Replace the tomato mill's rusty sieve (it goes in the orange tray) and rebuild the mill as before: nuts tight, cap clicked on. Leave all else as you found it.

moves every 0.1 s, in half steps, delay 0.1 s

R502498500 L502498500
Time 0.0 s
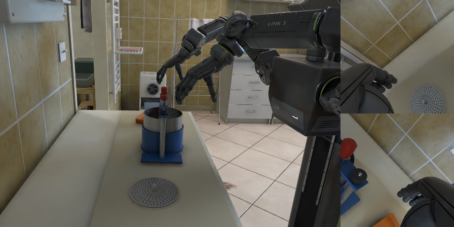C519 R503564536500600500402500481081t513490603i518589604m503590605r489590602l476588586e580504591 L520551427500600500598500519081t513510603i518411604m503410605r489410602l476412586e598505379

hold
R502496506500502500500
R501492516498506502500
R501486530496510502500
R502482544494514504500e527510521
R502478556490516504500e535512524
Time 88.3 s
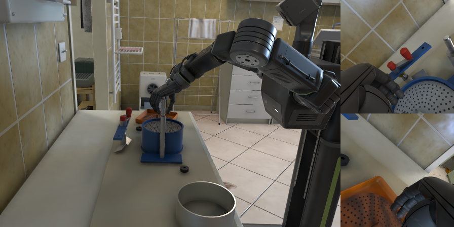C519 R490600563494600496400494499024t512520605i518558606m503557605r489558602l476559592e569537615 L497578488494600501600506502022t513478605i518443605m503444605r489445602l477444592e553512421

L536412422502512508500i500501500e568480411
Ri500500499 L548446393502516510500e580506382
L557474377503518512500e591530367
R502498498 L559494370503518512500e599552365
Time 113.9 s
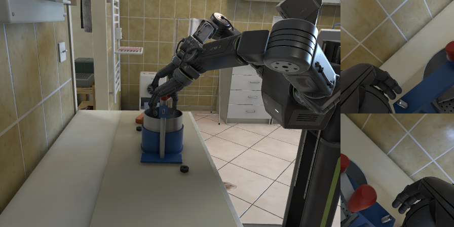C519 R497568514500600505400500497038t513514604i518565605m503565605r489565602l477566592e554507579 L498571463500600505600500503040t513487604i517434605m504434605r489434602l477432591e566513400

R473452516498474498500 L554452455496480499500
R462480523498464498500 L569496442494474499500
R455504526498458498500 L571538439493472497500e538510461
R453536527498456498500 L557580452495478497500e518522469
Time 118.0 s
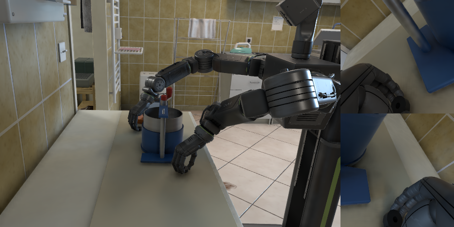C519 R472614527500600500431500428021t513522604i518556605m503556605r489551602l477553591e544548587 L516614446500600500596500527020t513476603i517443605m503442605r489447602l476445591e566536390

R506466499 L500464502500498500500t500490498r500501500
R513442495500496502500 L493440508500492500500t500488497i500507498m501506498r500502500l500502500
R522420489500492500500 L485418516500486500500i500508498e496456517
R531400485500488500500 L479396523500480500500t501487496e490440529
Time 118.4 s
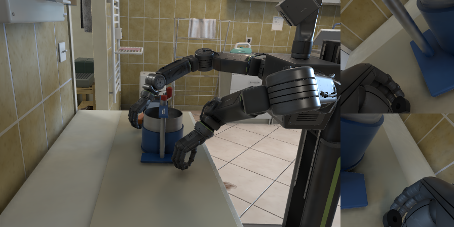C519 R472609527500600500431500428021t513522604i518556605m504556605r489551602l477553591e545545588 L516609446500600500596500529020t513476604i518444605m503443605r489448602l477447591e567534389

R537388482500486500500 L474382528500478500500e490412545
R541380481500484500500 L472374531500476500500e495392559
R543376480500484500500 L472372531500474500500e501384569
R543376480502484500500 L472370531500474500500e511380577
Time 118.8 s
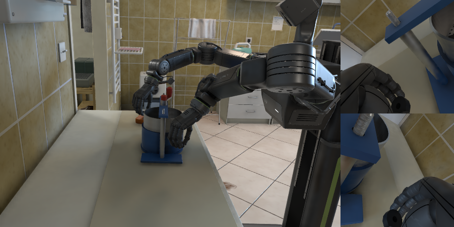C519 R477592524500600500436500423021t513522604i518556605m504556606r489551602l477553591e547537591 L512591450500600500592500540020t513476604i518445605m504443605r489449602l477448591e565521395

R544376478500484500500 L470372531500474500500e516390580
R551384472500482498500 L465388534500470500500e510404592
R561400468500478498500 L460408540498466500500e501420604
R568432464500474500500 L455442545498462500500e487440616
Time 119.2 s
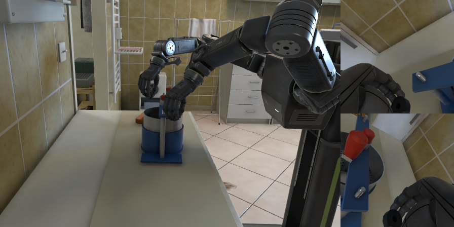C519 R485572520500600500444500417021t513522604i518556605m504556606r489551602l477553591e550529592 L506571456501600500584499554020t513476604i518445605m504443605r489449602l477448591e567502408

R566464467500474500500 L455470545498462502500e476462614
R554494474500480500500 L465496536500470502500e475480592
R535508482500488498500 L479508523500480502500e481492564
R518510490 L490510510e489498535
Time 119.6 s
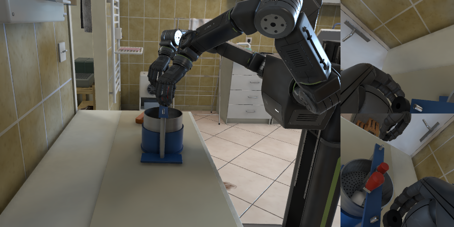C519 R495564515499600500456500410021t513522604i518556605m504556606r489551602l477553591e551525593 L499564463501600500571500570020t513476604i518445605m504443605r489449602l477448591e565494426

R509506494
hold
L502500500
hold
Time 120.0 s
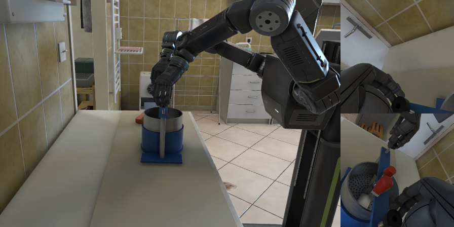C519 R497565513500600500458500409021t513522604i518556605m504556606r489551602l477553591e551526593 L497565464500600500568500573020t513476604i518445605m504443605r489449602l477448591e564494431

hold
Lt502487497i499508498m500507498
hold
L503500497
hold
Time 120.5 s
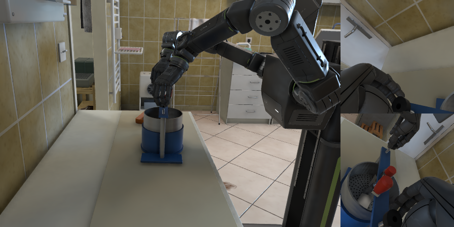C519 R497565513500600500458500409021t513522604i518556605m504556606r489551602l477553591e551526593 L497565464500600500568500573020t514476604i518445605m503444605r489449602l477448591e564494431

hold
hold
R504502499500500502500t501514496i499491497 L504502499
R505506497499500504500t501515496i499490498m500494498 L504504499
R505510497499508504500t502516495i499489497m500493497r500499500l500499500 L504508499500506502500
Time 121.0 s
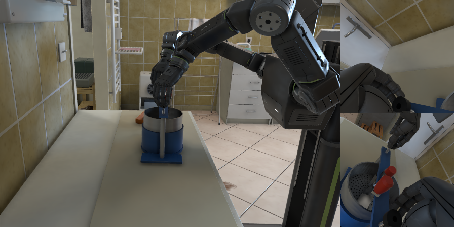C519 R497565513500600500458500409021t513522604i518556605m504556605r489551602l477553591e551526593 L497566464500600500568500573020t514476604i518445605m503444605r489449602l477448591e564494430

R504510499500516502500 L504510499500516502500
R502510500500526502500 L504510499500526500500
R502510500500534502500e508476498 L502510500500536500500
R502510498500540500500 L504512499500540500500e499516459
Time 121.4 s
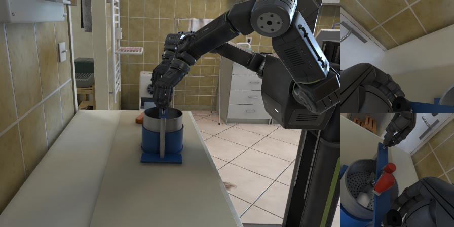C519 R497567513498600500449499414020t514523604i518556605m503555605r489550602l476552591e552525594 L498567464500600500575500566020t514476604i518445605m503444605r489449602l477448591e564494428

R502512500500542500500 L504512499500542500500e497528448
R502512500500542500500 L504512499500542500500t500487496i499507498m500505498e493538440
R503510497500546502500t500516496 L502510500502546500500e493544434
R504506499500568500500 L502506502502568500500e499562412
